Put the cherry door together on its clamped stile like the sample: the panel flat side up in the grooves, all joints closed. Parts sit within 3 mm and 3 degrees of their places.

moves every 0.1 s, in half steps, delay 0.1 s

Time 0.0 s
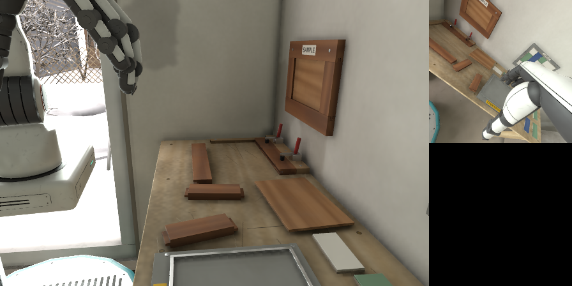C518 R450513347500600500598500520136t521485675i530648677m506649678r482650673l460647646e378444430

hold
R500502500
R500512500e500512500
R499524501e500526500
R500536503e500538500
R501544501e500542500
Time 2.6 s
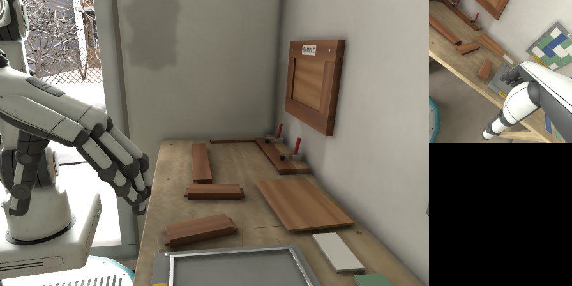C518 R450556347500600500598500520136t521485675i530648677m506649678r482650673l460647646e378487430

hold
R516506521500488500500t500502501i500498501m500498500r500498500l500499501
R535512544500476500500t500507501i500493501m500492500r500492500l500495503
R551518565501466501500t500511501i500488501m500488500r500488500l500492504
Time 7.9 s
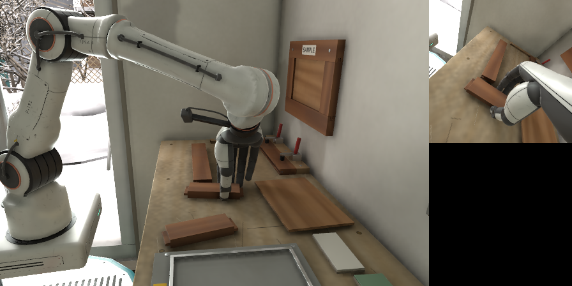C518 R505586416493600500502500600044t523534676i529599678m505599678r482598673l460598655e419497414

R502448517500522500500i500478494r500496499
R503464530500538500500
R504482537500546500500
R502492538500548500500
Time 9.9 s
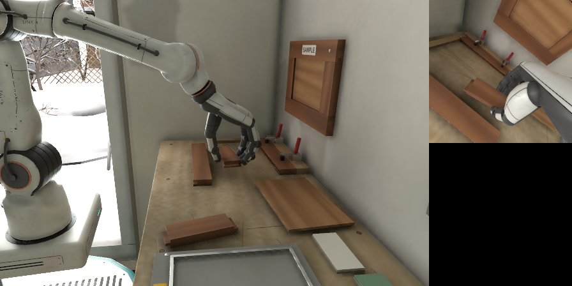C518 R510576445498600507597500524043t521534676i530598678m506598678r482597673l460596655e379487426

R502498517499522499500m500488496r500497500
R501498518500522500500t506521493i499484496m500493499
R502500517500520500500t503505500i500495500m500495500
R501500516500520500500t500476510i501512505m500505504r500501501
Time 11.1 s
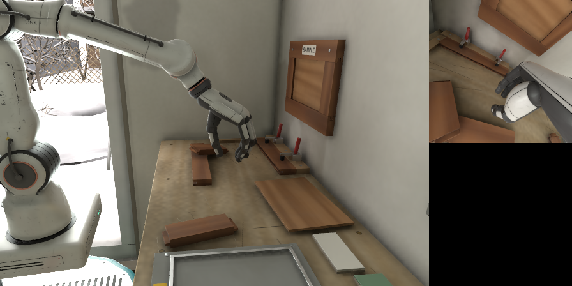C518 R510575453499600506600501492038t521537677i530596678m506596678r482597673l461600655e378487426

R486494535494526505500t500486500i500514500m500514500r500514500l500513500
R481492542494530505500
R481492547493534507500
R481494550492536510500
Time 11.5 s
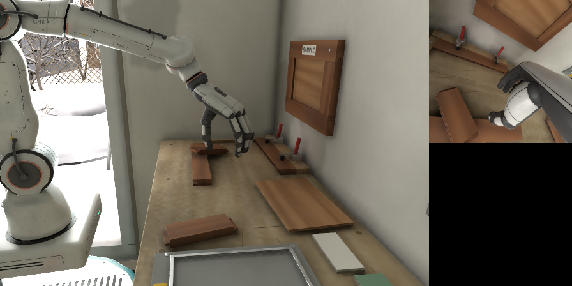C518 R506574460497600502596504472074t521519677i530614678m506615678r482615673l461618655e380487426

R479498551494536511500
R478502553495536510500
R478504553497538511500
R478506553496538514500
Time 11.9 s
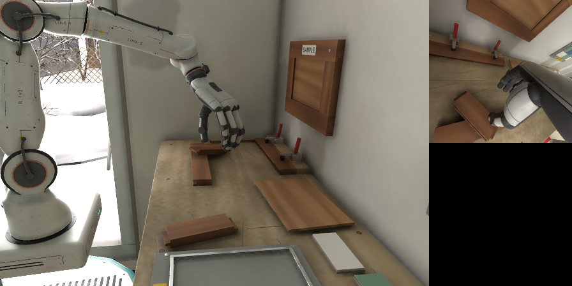C518 R502573471492600499584506446076t521518677i530615678m506615678r482616673l461618655e389488432

R481508547496534514500
R483508537498528510500
R489504521501516507500
R495502507501506504500
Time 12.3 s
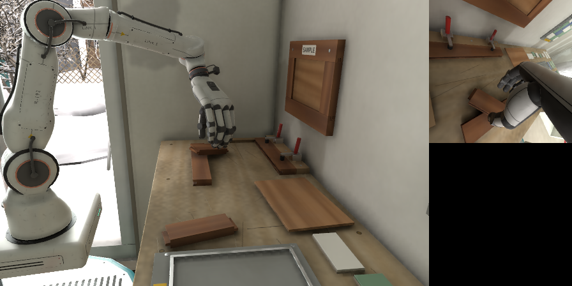C518 R497574481485599500567510426076t521518677i530615678m506615678r482616673l461618655e399490441

R499500499
hold
hold
hold
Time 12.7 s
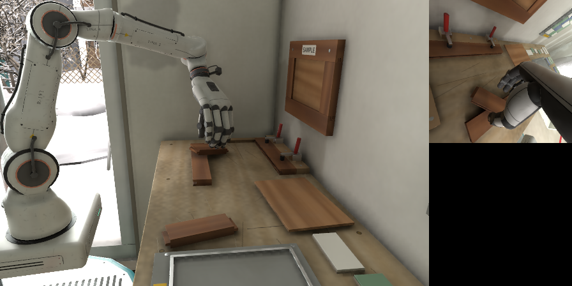C518 R497575483483599500564511424076t521518677i530615678m506615678r482616673l461618655e400491442

R497516500501500501500
R496532498504500502500
R496538498
R496528498
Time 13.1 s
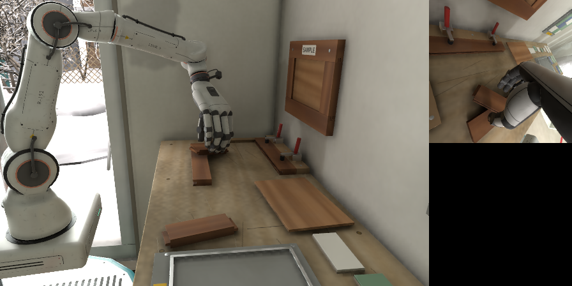C518 R496579483482598502564513424076t521518677i530615678m506615678r482616673l461618655e401491442

R496516498
R499504499501500499500
R499498499
hold
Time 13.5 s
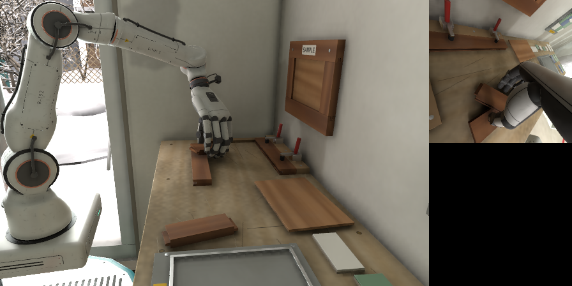C518 R496583483483598503564513425076t521518677i530615678m506615678r482616673l461618655e401491442

Rt500506500i500497500m500497500r500497500l500498500
Rt500511500i500491500m500491500r500492500l500492500
Rt500514500i500488500m500487500r500488500l500489500
Rt500511500i500488500m500487500r500488500l500489500
Rt500510500i500487500m500487500r500488500l500489500
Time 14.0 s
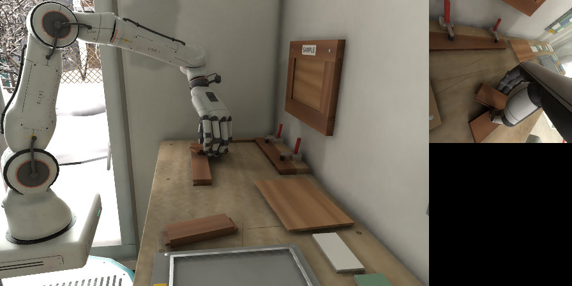C518 R496582483483598503564513425057t521528677i530606678m506607678r482608673l461610655e401491442

Rt500510500i500489500m500498500r500489500l500489500
Rt501512497i499496498m500498498r500498499l500496500
Rt502527492i499491496m500496497r500496499
R499496499t503537488i499484495m500491497r501495498
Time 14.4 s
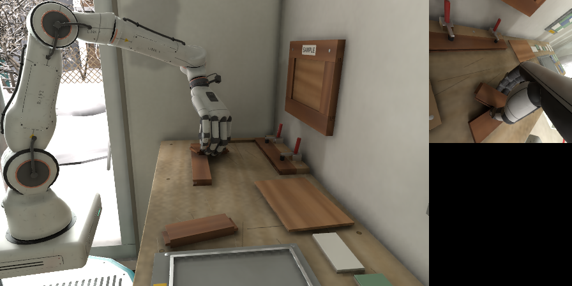C518 R496582483483598503564513425046t522532678i530599679m506599678r482598673l461598655e401491442

R503476500501494489500t502533489i499481495r501495499
R506458503504484478500t500534489i499478495m500488497l500497500
R511464509504462480500
R518484514502442490500
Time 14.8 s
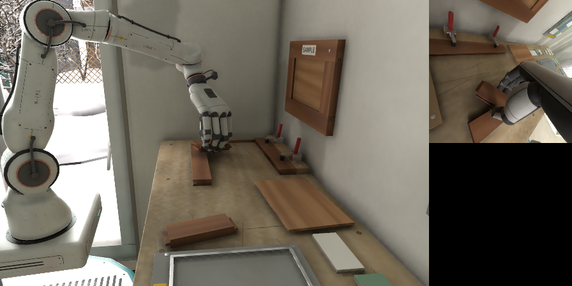C518 R497578483490599503569509428043t524536676i529601678m505600678r482599673l461598655e396490439

R520498517502434496500
R520498517503434497500
R516496515504438496500
R515496513504444496500
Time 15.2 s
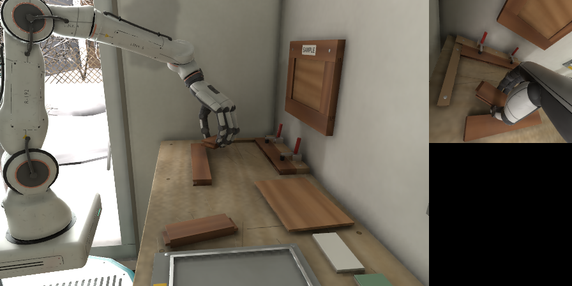C518 R502577487494600500594506467043t523536676i529600678m505599678r482598673l461596655e390488434

R514498509504452496500t499534489i500478494r500495499
R514498509503458497500
R511498509503462497500
R510498508504464499500
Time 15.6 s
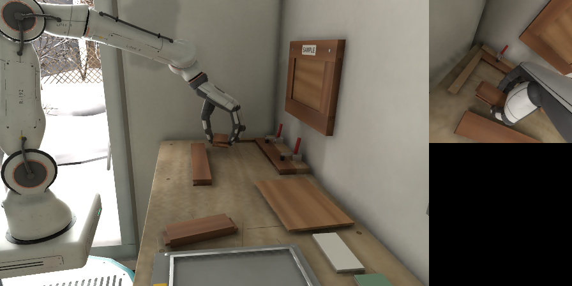C518 R505577490495600500600505505043t523536676i529600678m505599678r482598673l461596655e388488431

R510498505504468499500
R510498505504470499500t498534489
R508498506501472499500
R508498506501474499500
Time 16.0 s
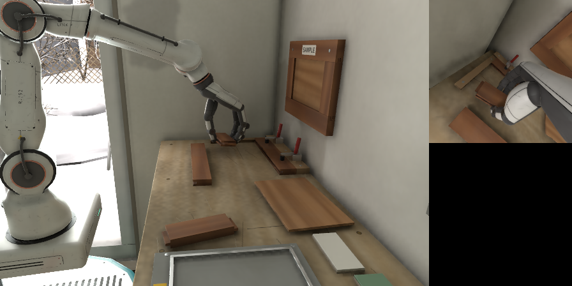C518 R507577492496600500595504531043t522536676i529600678m505599678r482599673l461596655e389488431

R508498506503474500500
R508498506503472500500
R508498506503472500500
R508498506503472500500
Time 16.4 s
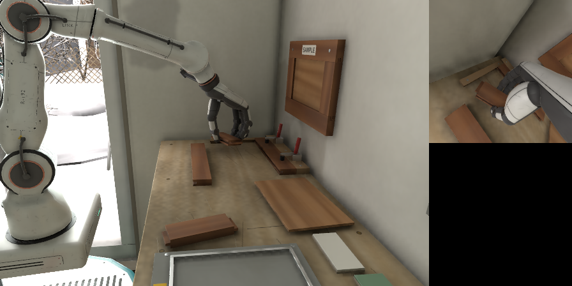C518 R509576493496600500587503550043t522536676i529600678m505599678r482599673l461596655e393488432

R510500505503470500500
R508498506503468500500
R510498508503468500500
R510498508503466500500
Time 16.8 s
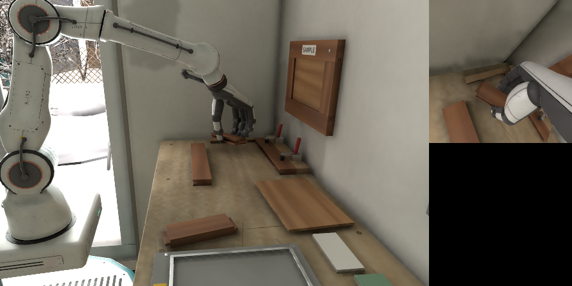C518 R511577495496600500573503569043t522536676i529600678m505599678r482599673l461596655e398489433

R511500509503464503500
R511498509503462503500
R512498511503458500500
R514498509503456500500
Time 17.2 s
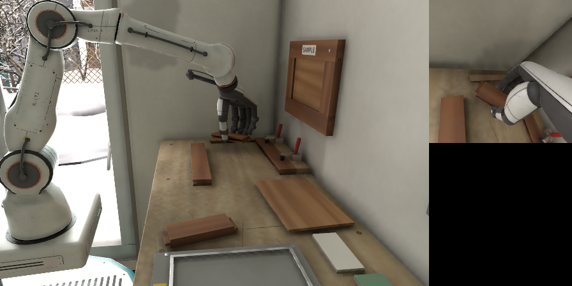C518 R514577498495600500551502586043t522536676i529600678m505599678r482599673l461596655e407492435

R514500509503454503500t498534490i500479495r501494498
R515500511503450503500
R516500512503448503500
R516500512500450503500
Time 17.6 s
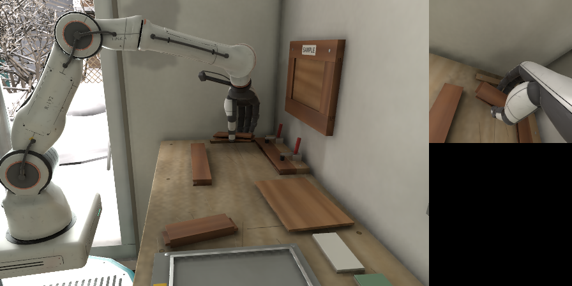C518 R517577500495600500518501598043t521535676i530599678m505599678r482599673l461596655e421498438

R512510511500458503500
R507520507500470503500
R503516503501484501500
hold
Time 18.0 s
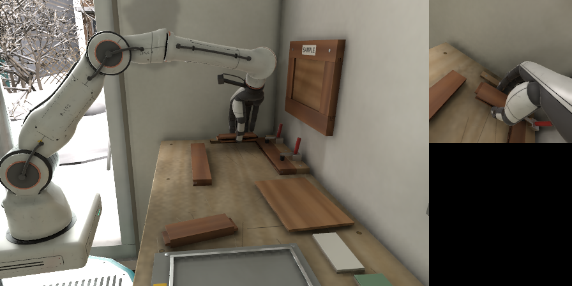C518 R520579503493600499486500599043t520535676i530599678m505599678r482599673l461596655e434508442

hold
hold
hold
R500510497500504500500
R502522496500508500500
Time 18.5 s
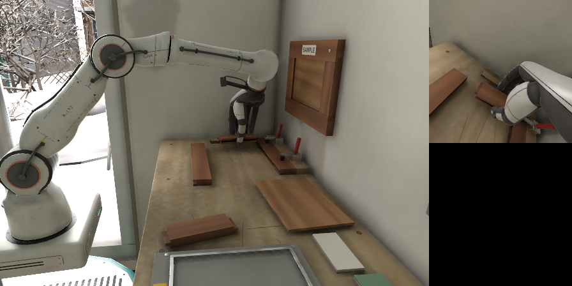C518 R520580503493600499484500599043t520535676i530599678m505599678r482599673l461596655e435508443

R500526497500508500500
R499520499500506500500t501535489i500481495m501489497r500494498
R499516499
R500514497
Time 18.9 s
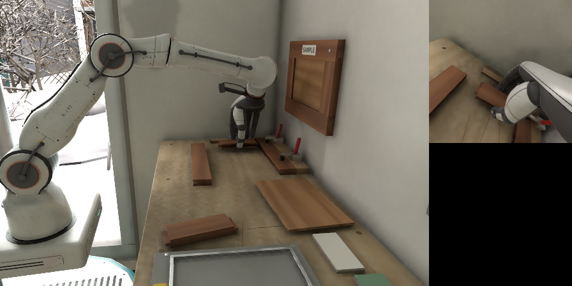C518 R520585503493600499489500599043t520535676i530599678m505599678r482599673l461596655e435508442

R501508499
R506506497m500490497r500495499
R510506499
R514506498
